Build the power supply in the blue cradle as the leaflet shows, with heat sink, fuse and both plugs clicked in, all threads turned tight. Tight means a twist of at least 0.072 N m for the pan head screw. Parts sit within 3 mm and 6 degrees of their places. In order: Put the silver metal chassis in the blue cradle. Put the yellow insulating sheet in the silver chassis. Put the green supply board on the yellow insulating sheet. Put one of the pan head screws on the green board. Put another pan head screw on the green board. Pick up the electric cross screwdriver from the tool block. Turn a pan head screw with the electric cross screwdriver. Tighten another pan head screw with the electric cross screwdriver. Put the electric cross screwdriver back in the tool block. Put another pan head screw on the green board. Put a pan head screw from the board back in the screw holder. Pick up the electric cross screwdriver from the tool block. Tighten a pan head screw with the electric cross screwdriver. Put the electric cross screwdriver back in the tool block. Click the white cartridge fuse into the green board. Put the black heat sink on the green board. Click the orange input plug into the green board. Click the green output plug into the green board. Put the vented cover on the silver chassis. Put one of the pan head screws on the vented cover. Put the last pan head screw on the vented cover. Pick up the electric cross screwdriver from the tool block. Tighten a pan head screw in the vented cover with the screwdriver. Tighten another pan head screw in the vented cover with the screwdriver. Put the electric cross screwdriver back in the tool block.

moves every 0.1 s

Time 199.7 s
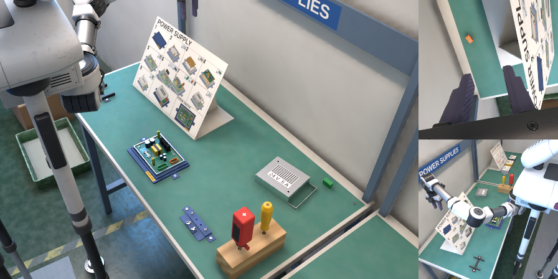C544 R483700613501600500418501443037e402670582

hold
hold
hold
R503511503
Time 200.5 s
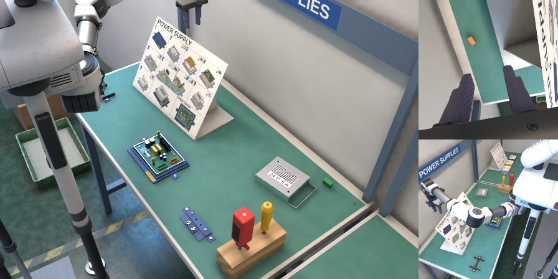C544 R486711616500600500418500443037e403672583

R508530507500502500500
R508528506500503500500
R508527505500503500500
R507526504500503500500
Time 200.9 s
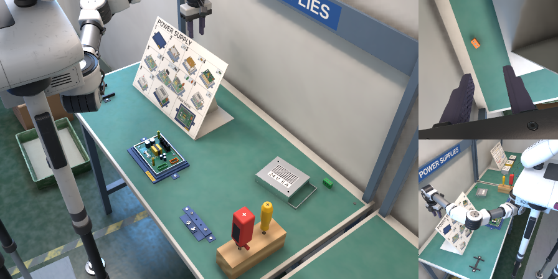C544 R489723618500600500416500446037e406678585

R506527504501504499500
R503527503501505500500
R501528501500506500500
R501527500500506500500
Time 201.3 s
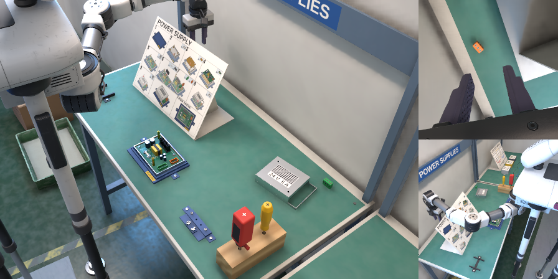C544 R491734619500600501412500452037e407684586

R500528500500506500500
R500527500500506500500
R500528500500507500500
R500525500500509500500
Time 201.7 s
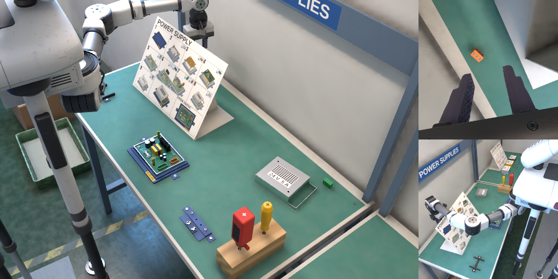C544 R491746619500600500408500460037e406689586

R500522500500511500500
R500519500500512499500
R500517500500512500500
R500510500500508500500
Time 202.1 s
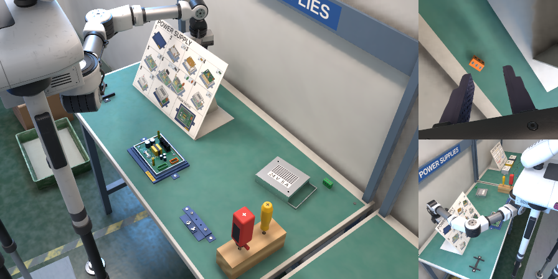C544 R491754619500600500403500476037e406694587

R500503500
hold
hold
R500500500
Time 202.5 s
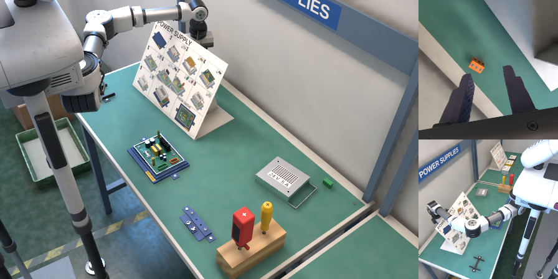C544 R491755619500600500402500478037e406694587

Re501484499
Re503467497
Re507458495
Re509459493
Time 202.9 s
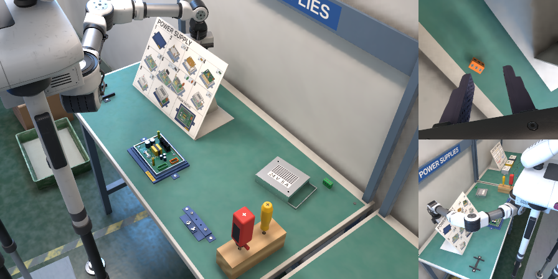C544 R491755619500600501402500479037e407684586

Re511461491
Re514463490
Re516466489
Re517468487
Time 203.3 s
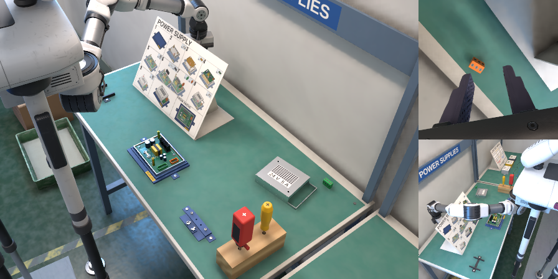C544 R491755619500600500402500479037e413668582

Re519471486
R500500500e520474486
Re521476486
Re515483489
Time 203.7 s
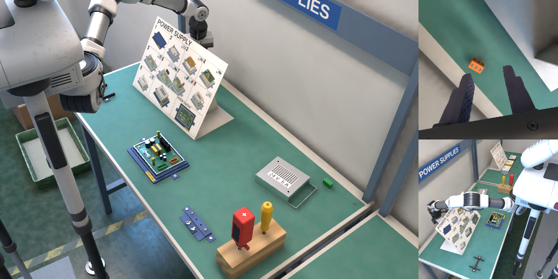C544 R491755619500600500402500479037e421657576

R500499501
hold
hold
hold
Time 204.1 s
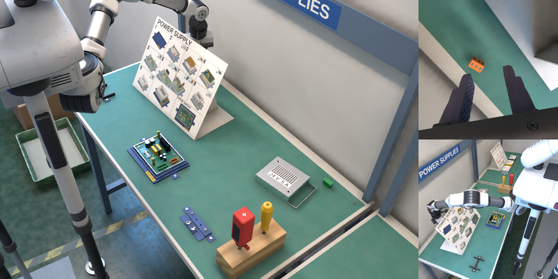C544 R491755620500600500402500479037e423656575

R500506499500507500500e496507504
R501511499500515500500e491516509
R501514500500520500500e488523513
R502512501500520500500e487525513
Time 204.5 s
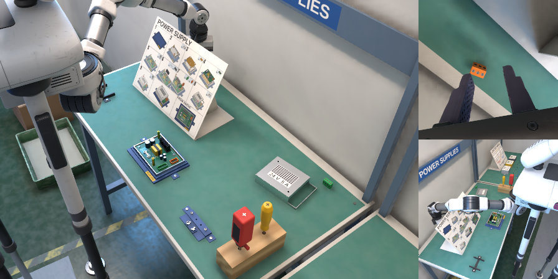C544 R491759619500600500400500500037e420661578

R503511501500520500500e488528513
R504510502500520500500e489530512
R504509503500521500500e490529510
R504508503500520500500e495523507
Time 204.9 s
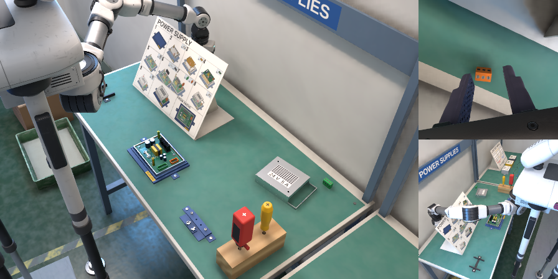C544 R493763620500600500404500529037e416673583

R505508503500520500500e500517504
R506508504501520500500
R506509503501517500500
R504509503500513500500
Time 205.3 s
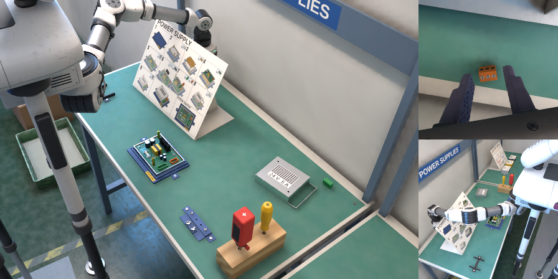C544 R495766622500600501415500552037e417679584

R503510502500508500500
R502510501
R501511500
R500510501
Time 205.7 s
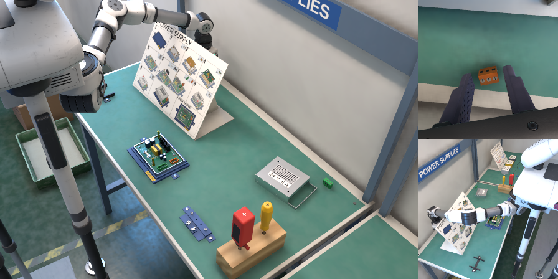C544 R496770622500600501417500556037e418682585

R500508500
hold
hold
R500505499499500500463
hold
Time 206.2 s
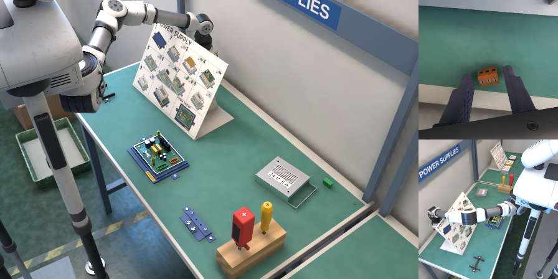C544 R496771622501600501417500556037e418683585

hold
hold
hold
hold
R499502500
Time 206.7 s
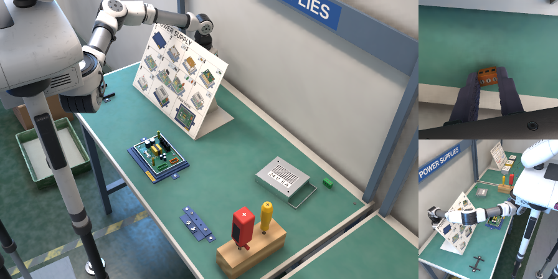C544 R496771622501600501417500556022e418683585

R499497500
R499492500
R499489500
R499490500
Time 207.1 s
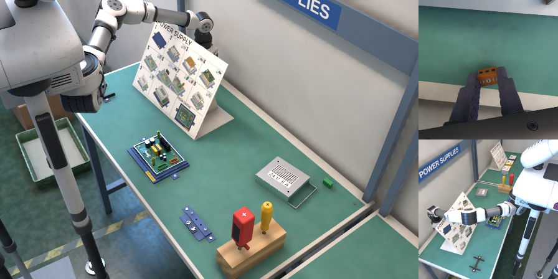C544 R496768622501600500417500556022e418681585

hold
R500499500
hold
hold
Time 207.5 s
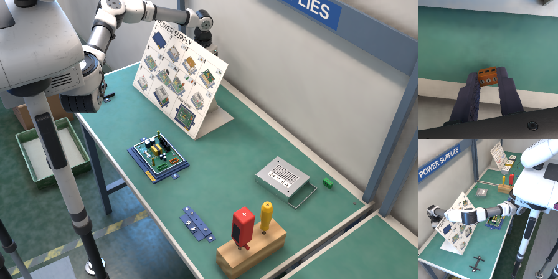C544 R496767622501600500417500556022e417680585

R499493499500496500500
R498486499500492500500
R497483499500489500500
R497485498500487500500
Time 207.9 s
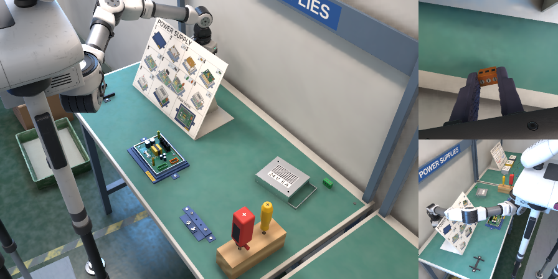C544 R495762622501600501412500548022e416677584

R497488498500484500500
R496491497500482500500
R495492497500481500500
R495492497500481500500
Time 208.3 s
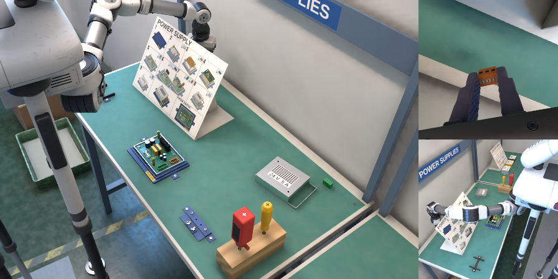C544 R493758621501600501403500525022e414673583

R496493498499481500500
R497493498499481500500
R497493498500481500500e495498500
R497492497500481500500e494498500
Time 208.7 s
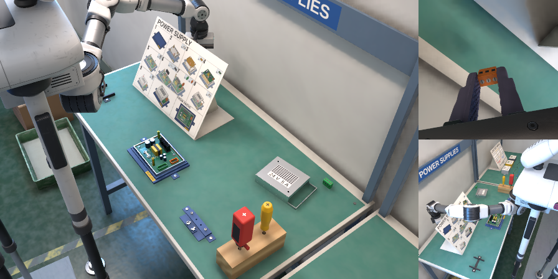C544 R492755620501600500400501498022e413670582

R497490498500481500500e496495499
R499487499500481500500e497496499
R500483500500481500500e496499500
R500480500500482500500e496497499
